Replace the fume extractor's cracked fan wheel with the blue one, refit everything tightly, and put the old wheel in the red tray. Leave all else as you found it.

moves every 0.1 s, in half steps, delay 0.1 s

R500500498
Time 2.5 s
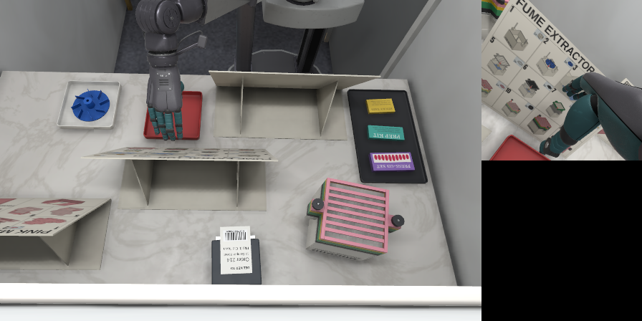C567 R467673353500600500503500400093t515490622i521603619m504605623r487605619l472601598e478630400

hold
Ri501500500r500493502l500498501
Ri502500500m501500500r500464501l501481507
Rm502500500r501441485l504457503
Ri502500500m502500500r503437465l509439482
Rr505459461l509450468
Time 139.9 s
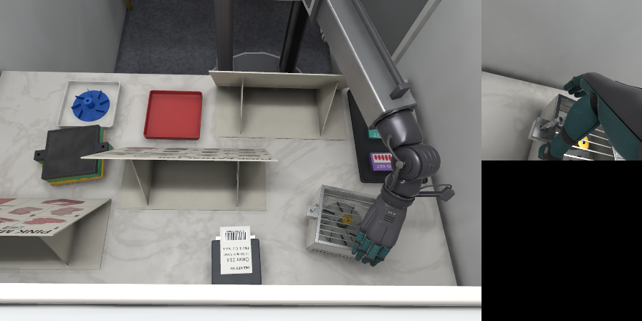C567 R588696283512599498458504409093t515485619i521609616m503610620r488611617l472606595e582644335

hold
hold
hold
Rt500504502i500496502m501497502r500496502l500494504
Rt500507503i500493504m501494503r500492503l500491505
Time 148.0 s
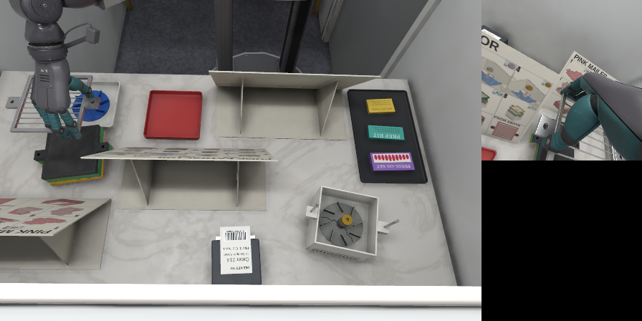C567 R416658344510599503484505401084t515496623i521594622m504595623r487599620l472589604e431609388

R466596493502478498500
R480602487500476498500
R488602488500478498500
R492600490502484498500
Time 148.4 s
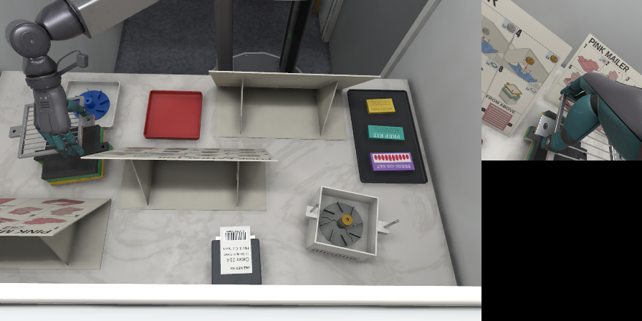C567 R408679342511599506501506400084t515496623i521594622m504595623r487599620l472589604e418626385

R494596490502488498500
R498584494502492500500
R500566496500496502500
R502534498
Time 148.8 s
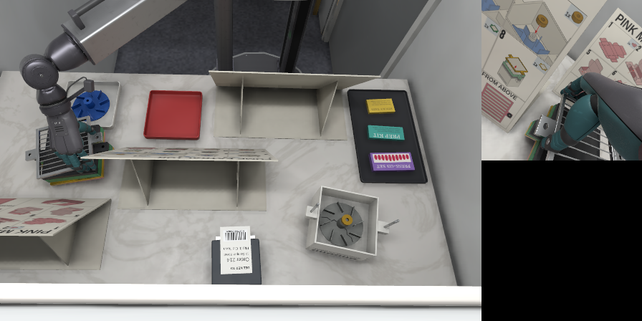C567 R407699341512599508509507401084t515496623i521594622m504595623r487599620l472589604e413645382

hold
hold
R500498498t505567479i499460498m501475498
R500498498500500500500
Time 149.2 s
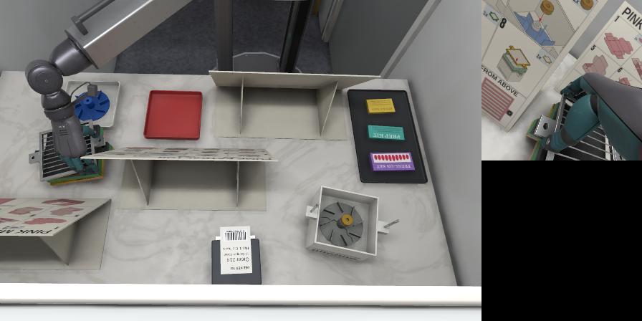C567 R407702341512599507509506401084t515496623i521594622m504595623r487599620l472589604e413649382

hold
R502508500
R504526498502498500500
R504528498502498498500
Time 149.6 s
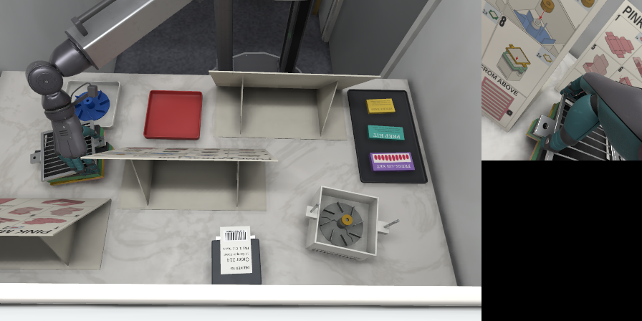C567 R407704341512599507510506401084t516496623i521594622m504595623r487599620l472589604e413649382

R502514498
hold
hold
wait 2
R504500498
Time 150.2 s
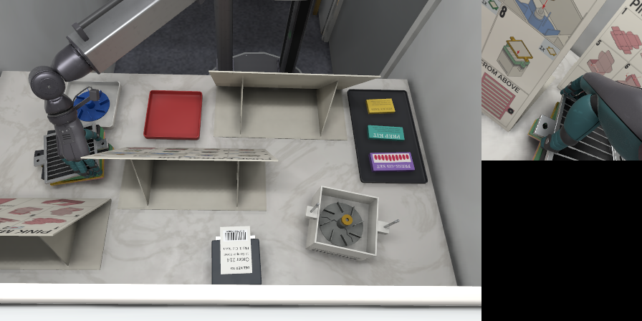C567 R408707341513599508510507401084t516496623i522594622m504595623r487599620l472589604e413653381

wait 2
Rt503566479r501491501
hold
Rt502555490i499470501m501481499r501493501
R502500498t500519500i499490501m500494500r500498501
Rt500499500i500501500m500501500r499500500
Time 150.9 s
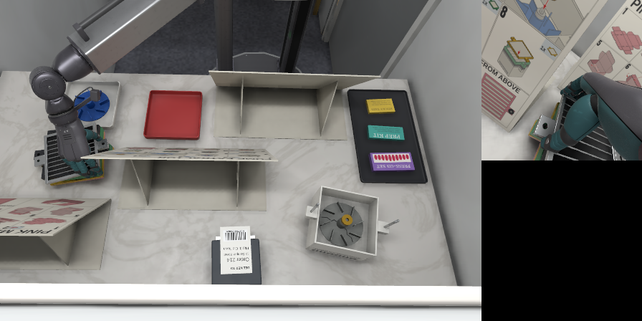C567 R408707341513599508510507401084t516496623i522594622m504595623r488599620l472589604e413653381

Rr499500500l500501500
Rt499499499r500501500
Rt500501500i501500500m500501500l500502499
R500498500t500499499i500502500m500503500r500501501l500503499
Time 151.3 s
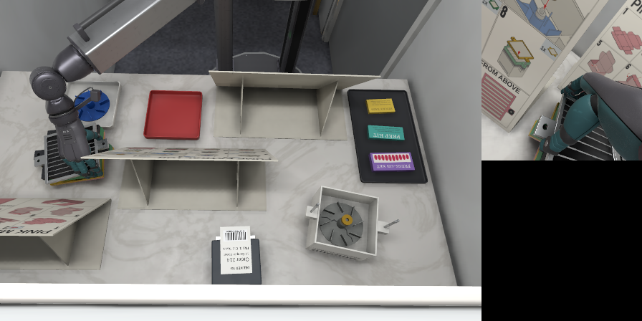C567 R408707341513599508510507401089t516492623i521596621m504597623r487600619l472589604e413653381

R500496500t498493497i500508497m500510499r500507498l500507497
R502494498t502488494i500513494m500514497r500509497l500508496
R502484498t499490495i500510495m500510497l500508496
R502472500t500496498l500508495
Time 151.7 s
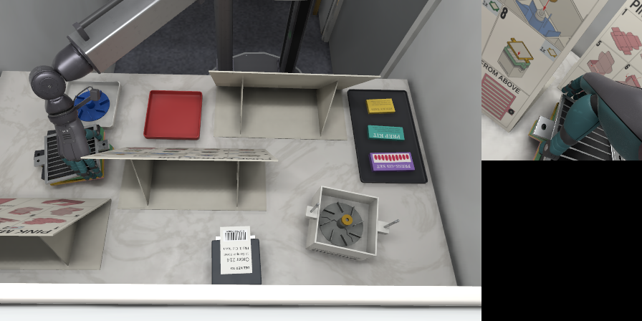C567 R408706341513599508510507401093t515486620i522603619m504605622r487606618l472595602e413652381

R500466500
R500470498t500502501l500505497
R500482498t502502501l499504497
Rt500502501
